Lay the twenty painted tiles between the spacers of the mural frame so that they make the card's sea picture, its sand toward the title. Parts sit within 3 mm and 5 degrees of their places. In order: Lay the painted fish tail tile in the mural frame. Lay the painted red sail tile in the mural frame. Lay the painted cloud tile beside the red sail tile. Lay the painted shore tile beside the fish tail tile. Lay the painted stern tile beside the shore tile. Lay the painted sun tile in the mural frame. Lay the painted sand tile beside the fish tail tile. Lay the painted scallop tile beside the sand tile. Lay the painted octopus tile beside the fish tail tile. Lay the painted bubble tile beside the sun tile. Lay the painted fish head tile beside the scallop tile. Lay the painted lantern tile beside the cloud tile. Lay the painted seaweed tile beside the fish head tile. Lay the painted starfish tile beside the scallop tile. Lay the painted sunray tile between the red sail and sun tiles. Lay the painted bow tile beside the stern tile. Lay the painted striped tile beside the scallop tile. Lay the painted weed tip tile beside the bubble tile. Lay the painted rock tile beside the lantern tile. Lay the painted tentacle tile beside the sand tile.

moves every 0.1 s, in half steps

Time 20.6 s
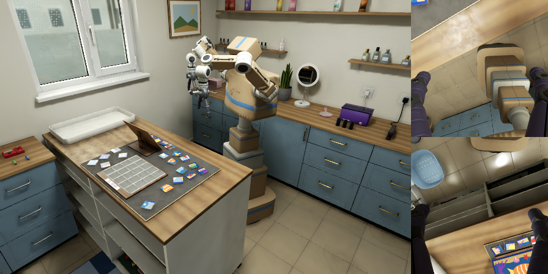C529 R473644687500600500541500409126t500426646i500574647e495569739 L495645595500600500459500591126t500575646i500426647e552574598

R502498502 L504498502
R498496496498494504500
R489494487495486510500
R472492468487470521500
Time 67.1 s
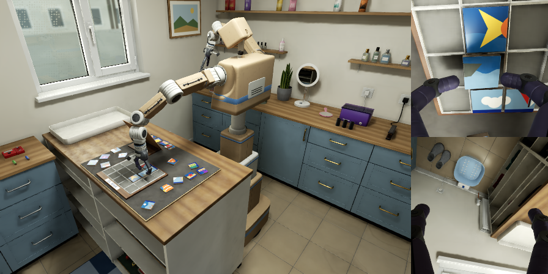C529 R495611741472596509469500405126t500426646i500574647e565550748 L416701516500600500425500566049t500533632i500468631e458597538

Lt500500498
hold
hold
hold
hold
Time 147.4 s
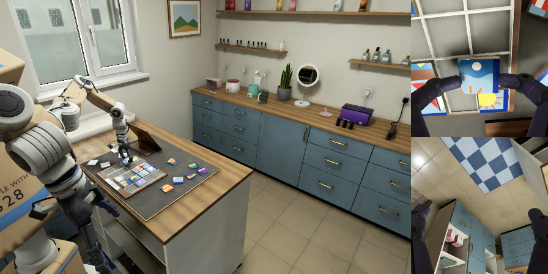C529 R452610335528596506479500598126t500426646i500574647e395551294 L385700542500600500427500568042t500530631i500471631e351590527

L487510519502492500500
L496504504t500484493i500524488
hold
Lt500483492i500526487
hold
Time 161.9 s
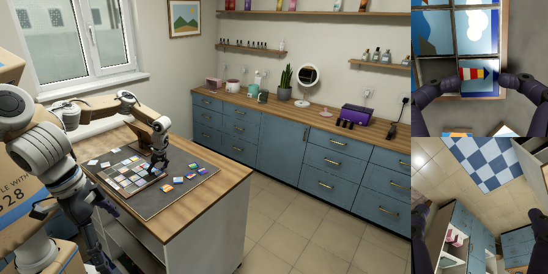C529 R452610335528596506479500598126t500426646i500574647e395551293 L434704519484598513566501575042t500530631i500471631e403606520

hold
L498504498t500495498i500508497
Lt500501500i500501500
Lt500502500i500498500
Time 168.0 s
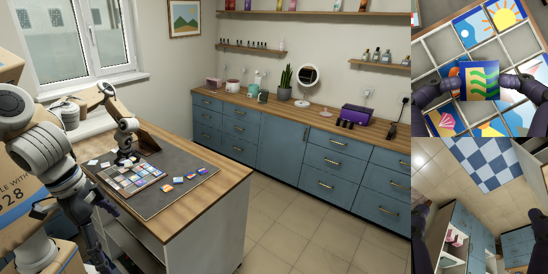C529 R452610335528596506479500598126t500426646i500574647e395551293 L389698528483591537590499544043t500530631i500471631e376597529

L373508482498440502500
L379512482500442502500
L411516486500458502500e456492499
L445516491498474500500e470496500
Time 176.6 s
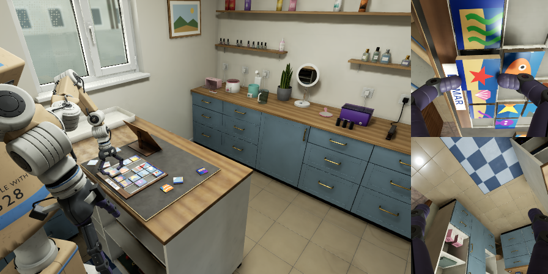C529 R452610335528596506479500598126t500426646i500574647e395551294 L376701515515598487566500575042t500530631i500471631e342582523

L500508500i500527486
L502514500t500482491
L502516500t500481491i500528485
L500514500
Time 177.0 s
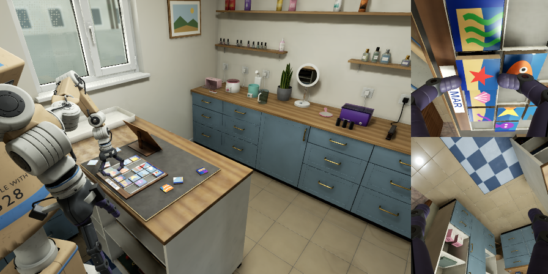C529 R452610335528596506479500598126t500426646i500574647e395551294 L377703515515598486566500575042t500529631i500471631e344584524

L498510498t500480490i500530484
L498506498500500498500t500485493i500524489
Lt500495498i500509497
Lt500501500i500499500
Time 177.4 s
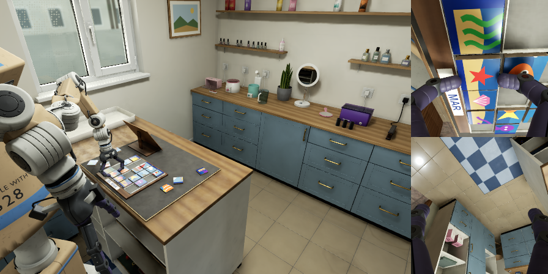C529 R452610335528596506479500598126t500426646i500574647e395551294 L377704515516598486566500575042t500530631i500471631e344585524

Lt500503500i500497500
Lt500505500i500495501
Li500497500
Lt500501500
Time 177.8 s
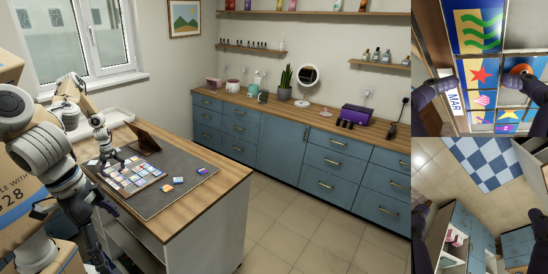C529 R452610335528596506479500598126t500426646i500574647e395551294 L377704515516598486566500575050t500534631i500467632e344585524

L498498498
L500492498t500501501i500499502
L514486497500504502500t500501502
L536480494502510502500
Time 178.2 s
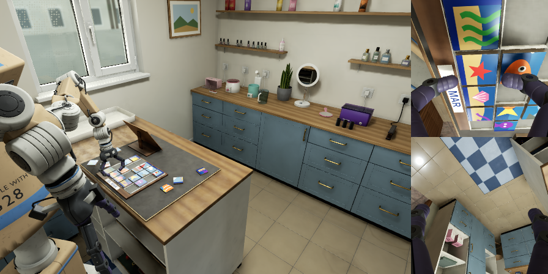C529 R452610335528596506479500598126t500426646i500574647e395551294 L378702515515598486567500574052t500534632i500466633e345584524

L572482492504518504500e543496513
L601484488504524504500
L613488487506528506500
L619492487508530505500
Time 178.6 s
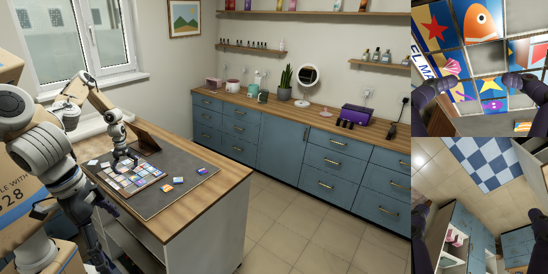C529 R452610335528596506479500598126t500426646i500574647e395551294 L398699513510599487578500562052t500535633i500466634e359585528

L619496487508528503500
L615500485508528503500
L615500485508528503500
L619500485508528503500
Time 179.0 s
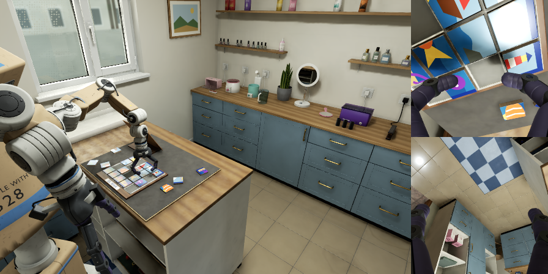C529 R452610335528596506479500598126t500426646i500574647e395551293 L424698511504600491590500544052t500535633i500466634e380595529

L619500487508528503500
L617502487508528501500
L617506485510528501500e613532447
L609512487510528501500
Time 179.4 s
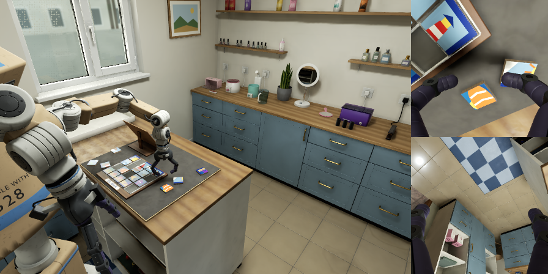C529 R452610335528596506479500598126t500426646i500574647e395551293 L450699508500600496597501524052t500535633i500466634e403604520

L584514491508522499500
L552516495506512498500
L522510499504506498500
L504504500
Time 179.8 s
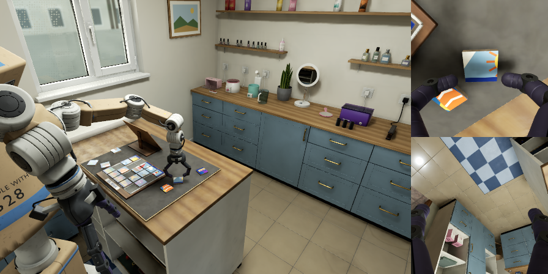C529 R453610335528596506479500598126t500426646i500574647e395550293 L463701506499600499599501513052t500535633i500466634e415608512

L498502500
hold
L498504500
L498514500
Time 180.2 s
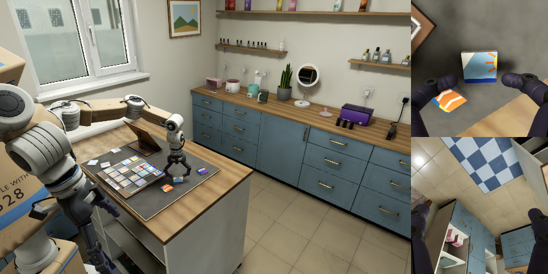C529 R452610335528596506479500598126t500426646i500574647e395550293 L463702507500600500599500513052t500535633i500466634e416608511

L498526500
L498528500
L498524500
L496518498
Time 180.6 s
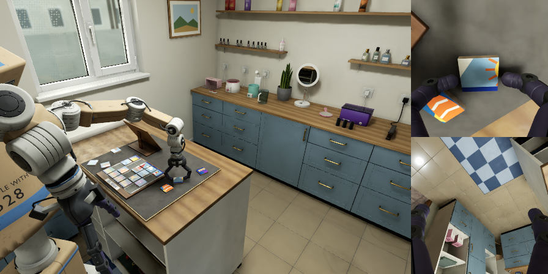C529 R452610335528596506479500598126t500426646i500574647e395550293 L463707507500600499599500513052t500535633i500466634e417610510

L496512498t500494497i500505497
hold
L498502500502500500500
Lt500499500i500504499
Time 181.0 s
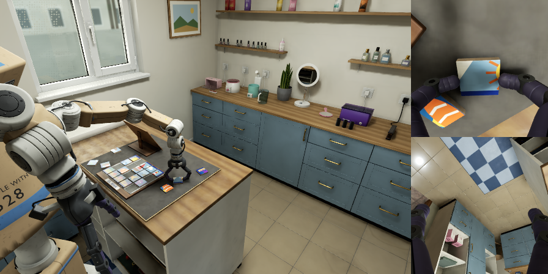C529 R452610335528596506479500598126t500426646i500574647e395550293 L463708507500600500599500513045t500530631i500469631e417611509

hold
L498498498i500505499
L498494498
L498486498t500497498i500505498
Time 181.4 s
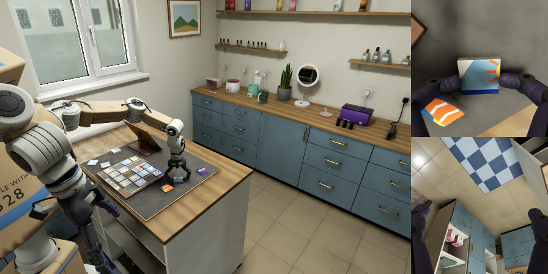C529 R452610335528596506479500598126t500426646i500574647e395550293 L463708507500600500599500513043t500531631i500471631e417611509

L496478500500498498500t500496498
L486472505500486498500i500504498
L471470514500472500500t500493498i500508498
L446474531500446500500i500509497
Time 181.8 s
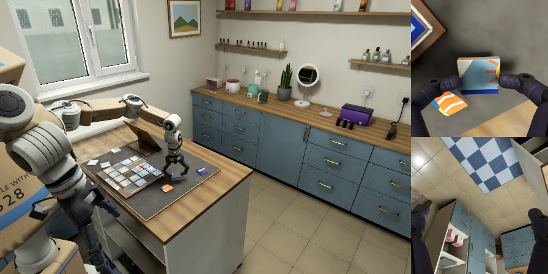C529 R452610335528596506479500598126t500426646i500574647e395550293 L459701510501600500596499529043t500530630i500471631e413608514

L425480547498422500500t500493498i500510497
L417484553498412500500t500493497i500512496
L415488553500408502500t500492497
L413492552500406502500i500513495
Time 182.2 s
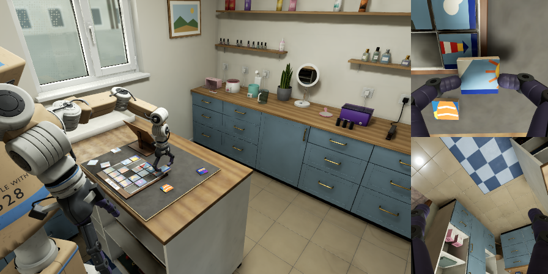C529 R452610335528596506479500598126t500426646i500574647e395550293 L441698521500600501558499582043t500530631i500470631e397602523

L417498551500410500500
L415500553500408498500t500490496i500515494
L417500553498410500500
L417500551498410500500t500489496i500517493e443474512
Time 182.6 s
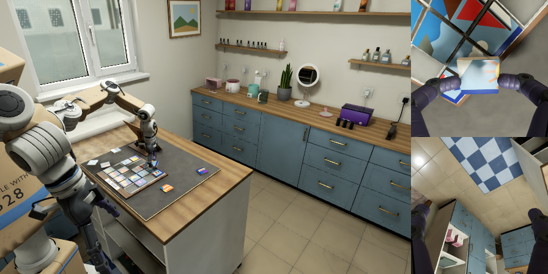C529 R452610335528596506479500598126t500426646i500574647e395551293 L423698533500600500493500600042t500529631i500470631e383595528

L415502553500408500500e442476508
L417506551500410500500t500488495i500518492e446480505
L419510551500414500500i500519492
L438514538500434500500t500487494i500520491
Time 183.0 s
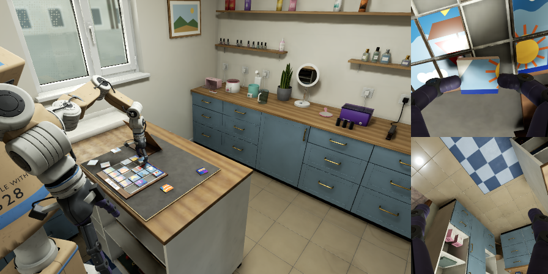C529 R452610335528596506479500598126t500426646i500574647e395551293 L406700544500600500434500575042t500529631i500470631e371591529

L459516525500458500500
L481512511500482500500t500486494i500522490
L494504502
Lt500485493i500523489
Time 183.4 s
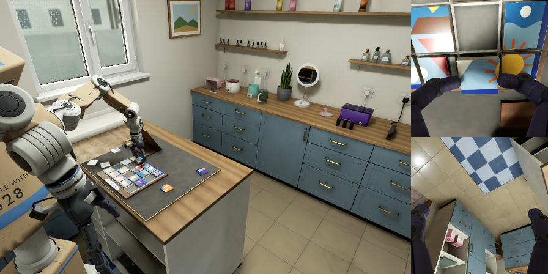C529 R452610335528596506479500598126t500426646i500574647e395551293 L403701547500600500425500566042t500529631i500470631e370591529

L498500498502500500500
Lt500484492i500525488
hold
L498502498t500483492i500526487
L498508498
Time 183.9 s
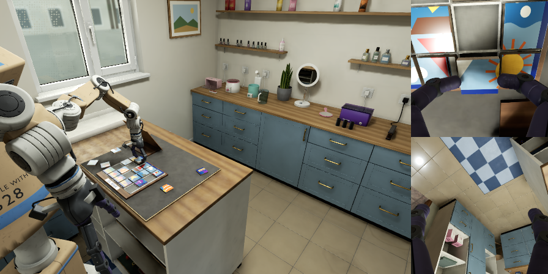C529 R452610335528596506479500598126t500426646i500574647e395551293 L403701547500600501425500566042t500529631i500470631e370591529

L498514498t500482491i500528486
L498514498
L498512498t500481491i500529485
L498510498
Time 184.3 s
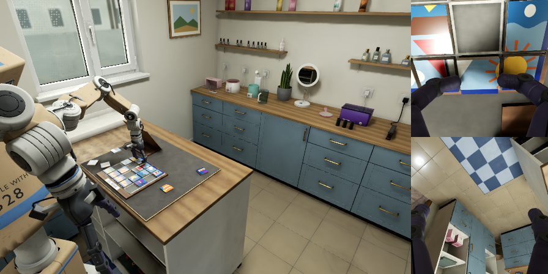C529 R452610335528596506479500598126t500426646i500574647e395551293 L403704547500600500425500566042t500529631i500470631e372592529

Lt500485493i500524489
Lt500495498i500509497
L498502500t500501500i500499500
Lt500503500i500497500
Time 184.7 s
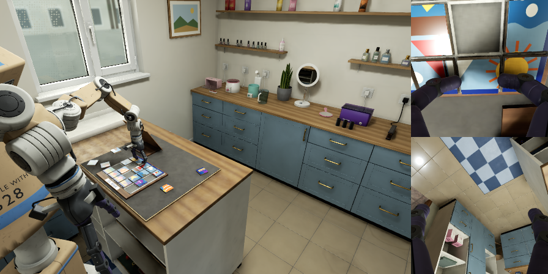C529 R452610335528596506479500598126t500426646i500574647e395551293 L403705547500600501425500566043t500530631i500471631e372592529

Lt500504500i500495501
Li500497500
L498500498
L498496498
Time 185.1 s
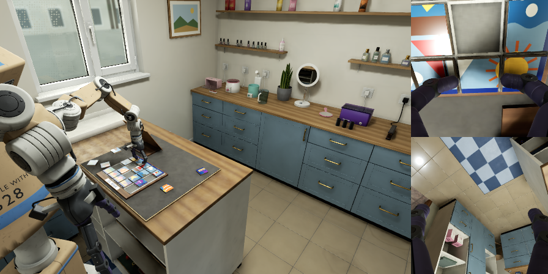C529 R452610335528596506479500598126t500426646i500574647e395551293 L403704547500600501425500566050t500534631i500467631e372592529

L496490500498502500500t500501501i500498502
L482484503496512502500
L461482510494528504500i500499502
L430482526493556510500t500501502
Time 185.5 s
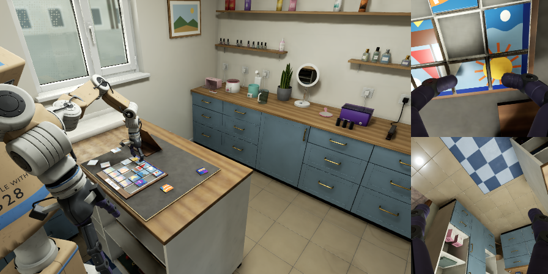C529 R452610335528596506479500598126t500426646i500574647e395551293 L398701549497600498436500577052t500534632i500465634e370590529

L404484542489578517500t500500501
L393486555489590523500
L398492561496590524500
L402498566500590524500
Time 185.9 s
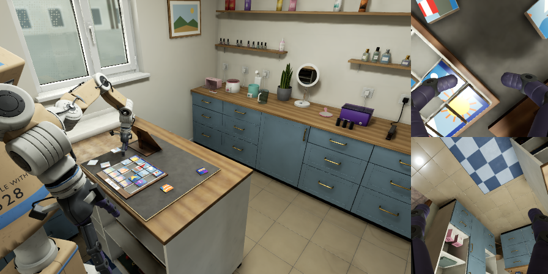C529 R452610335528596506479500598126t500426646i500574647e395551293 L375698561479598500496500600052t500534633i500466634e371587529

L404500574503592524500
L411506582507592524500
L421514581509588521500
L442518564511568515500
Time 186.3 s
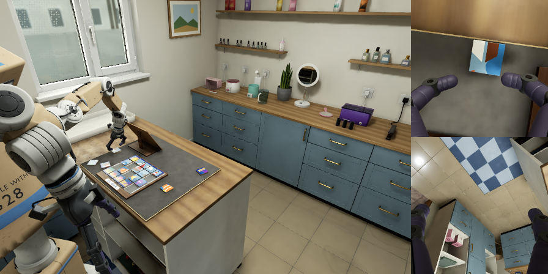C529 R452610335528596506479500598126t500426646i500574647e395551293 L357700579470593521558501582052t500534633i500466634e375590529

L465518542509542509500
L483512519506520504500
hold
L496502498
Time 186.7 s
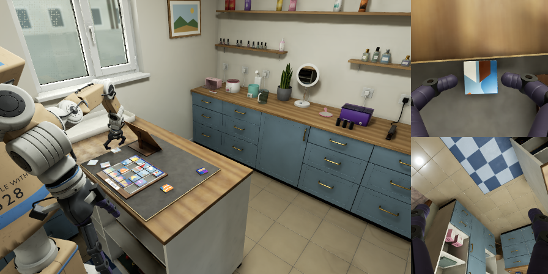C529 R452610335528596506479500598126t500426646i500574647e395551293 L355701583470591528568500573052t500534633i500466634e377592529

L498502498500500500500
hold
hold
L498514500
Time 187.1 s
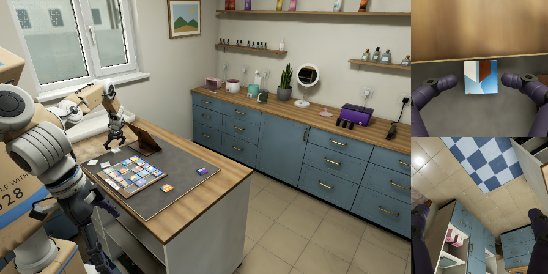C529 R452610335528596506479500598126t500426646i500574647e395551293 L355702583470591528568500573052t500534633i500466634e377593529

L498526502500498500500
L496528502
L496526498
L498518498
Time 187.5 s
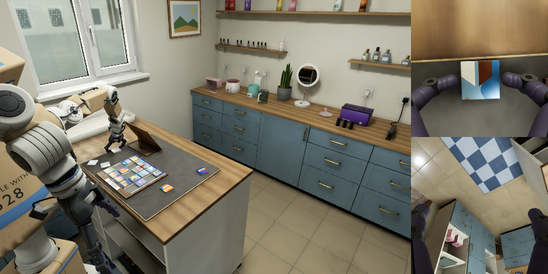C529 R452610335528596506479500598126t500426646i500574647e395551293 L354707583470591527567501574052t500534633i500466634e380599529

L498512500t500495497i500505497
L496508500
L496504498
Lt500503501i500499500
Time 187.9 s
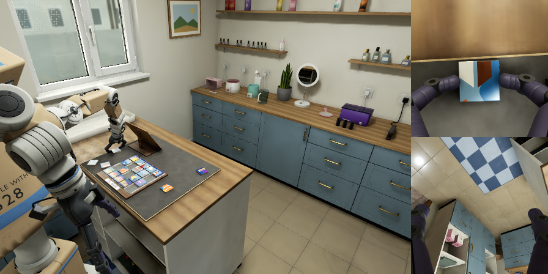C529 R452610335528596506479500598126t500426646i500574647e395551293 L354708583470591527567500574045t500531630i500469631e380600528

Lt500500501i500504499
L498500500t500499500i500505498
L498496500t500497499i500506498
L498486498t500496497
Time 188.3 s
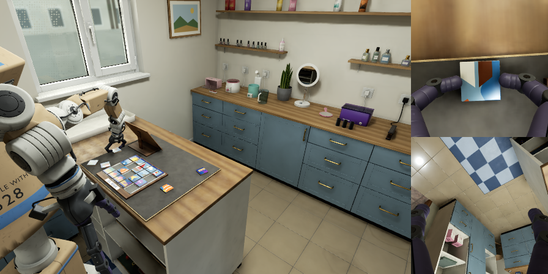C529 R452610335528596506479500598126t500426646i500574647e395551293 L355707583470591527568500574043t500531631i500472630e380600528

L498480496500498500500i500504499
Re498496506 L501474492500488500500t500496498i500505498e494468500
L505472484500472500500t500493498i500509497
L512474467500448500500i500510497
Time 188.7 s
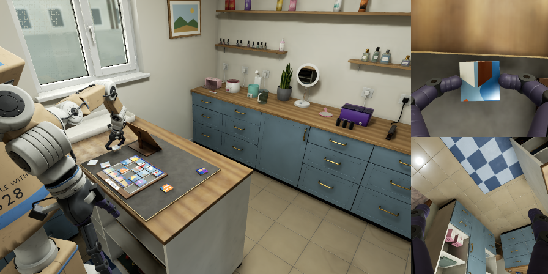C529 R452610335528596506479500598126t500426646i500574647e395551293 L355701580466591523556500583043t500531630i500471631e379594529

L519480453500426498500t500492498i500511496
L523484448500414500500
L525488448500412500500t500492497i500513495
L527494448500412500500
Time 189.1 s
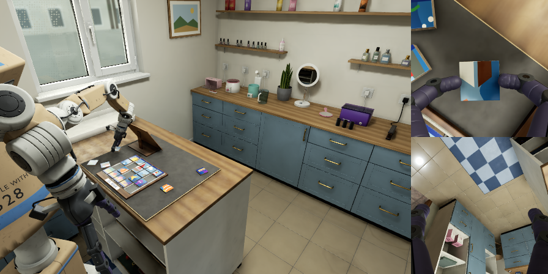C529 R452610335528596506479500598126t500426646i500574647e395551293 L361698569460592499497499600043t500530631i500471631e380594529

L529500448498412500500t500491496i500515494
L531502450498412500500
L531502450500412500500t500490496i500516493
L531502452500414500500
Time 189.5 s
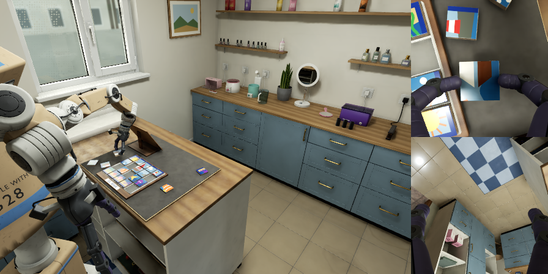C529 R452610335528596506479500598126t500426646i500574647e395551293 L369698558469592475436499577043t500530631i500471631e382598528

L531502454498412498500t500488496i500518493
L533502456500414498500t500488495i500519492
L535500458500414500500
L539500457500410500500t500487495i500520491
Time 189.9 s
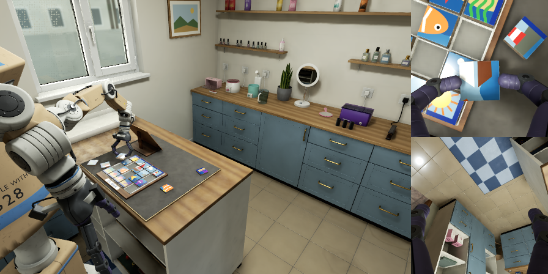C529 R452610335528596506479500598126t500426646i500574647e395551293 L378698548490591461402499522043t500530631i500471631e377594529

L540502459500410498500t500486494i500521490
L538502464500414498500e420488499
L542502463500414498500i500523489
L544506463500412498500t500485494
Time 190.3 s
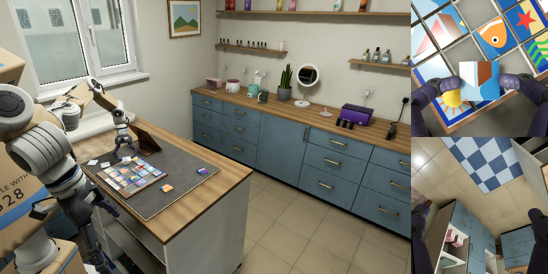C529 R452610335528596506479500598126t500426646i500574647e395551293 L388698540517592464409500458042t500530631i500471631e360591529

L542510465500416498500t500484493i500524488
L532514474498436498500
L521516485498460500500t500483492i500526487
L508512494500482500500e482514495
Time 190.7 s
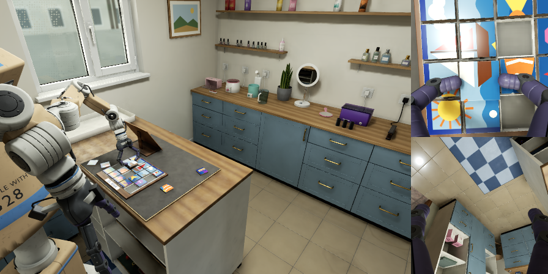C529 R452610335528596506479500598126t500426646i500574647e395551294 L395701536530591473434500425042t500530631i500471631e347595526

Lt500486494i500521490
Lt500490496i500515494
hold
hold
L498506498
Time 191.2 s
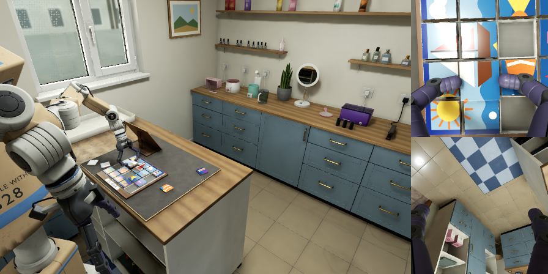C529 R452610335528596506479500598126t500426646i500574647e395550293 L395701536531591473434500425042t500530631i500471631e346596525

L498512498
L500514498
L500512498
L498510498
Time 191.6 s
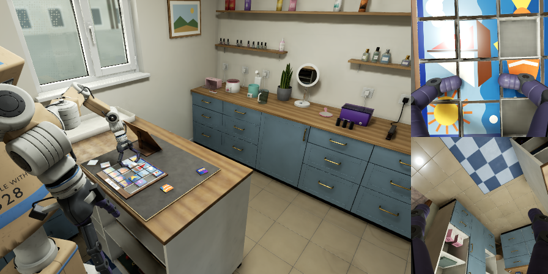C529 R452610335528596506479500598126t500426646i500574647e395550293 L395703536531591473434500425042t500530631i500471631e347598526

L498506500t500493497i500512496
L498504500t500497499i500504499
Lt500501500i500499500
Lt500504500i500497500
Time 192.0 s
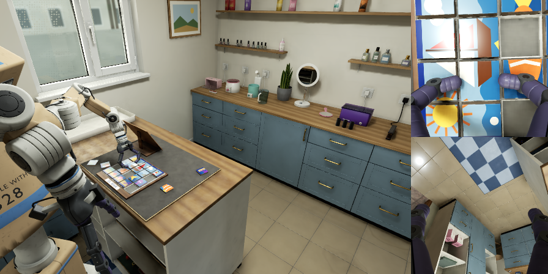C529 R452610335528596506479500598126t500426646i500574647e395550293 L395704536531591473434500425043t500530631i500471631e347599526

Lt500504500i500496501
hold
Li500498500
L498496498
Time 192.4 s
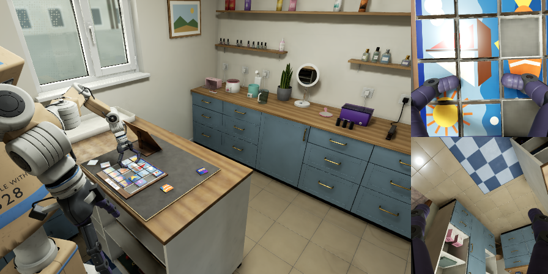C529 R452610335528596506479500598126t500426646i500574647e395550293 L395704536531591473434500425050t500534631i500468632e347599526

L500490496500502500500t500501501i500497502
L509486489502512502500t500501502
L527482476504524504500i500499502
L555480454508546507500
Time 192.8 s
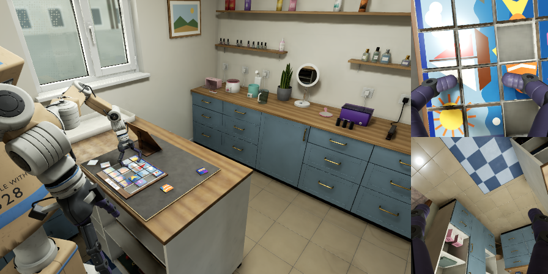C529 R452610335528596506479500598126t500426646i500574647e395550293 L398701533527592472428500431054t500535633i500465633e349596527

L580482433515568509500
L587488424519576509500
L589492422518576507500
L587496424518576505500
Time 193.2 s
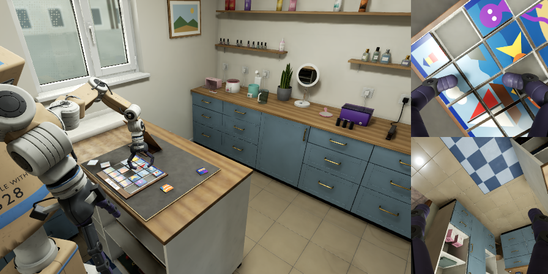C529 R453611335528596506479500598126t500426646i500574647e395550293 L416698518506597475402501478053t500535633i500466634e371594529

L587500424520576503500
L586502427520574499500
L588502426520576495500
L589506424520578493500
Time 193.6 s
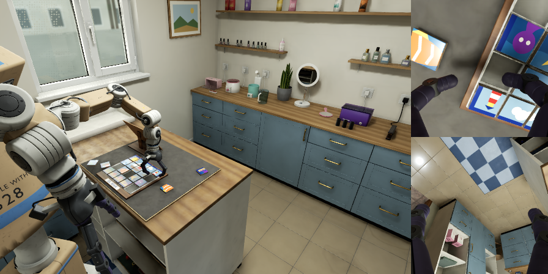C529 R452610335528596506479500598126t500426646i500574647e395550293 L435698503496599489406500535053t500535633i500466634e395600524

L584510429517572491500
L565514444511554491500
L538516466506532494500
L515512485504516496500
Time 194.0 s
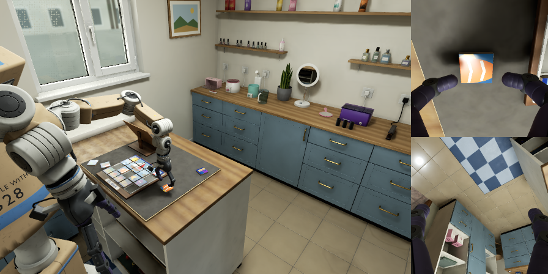C529 R453610335528596506479500598126t500426646i500574647e395550293 L450701491499600500429500570053t500535633i500466634e411605516

hold
hold
hold
L498516500
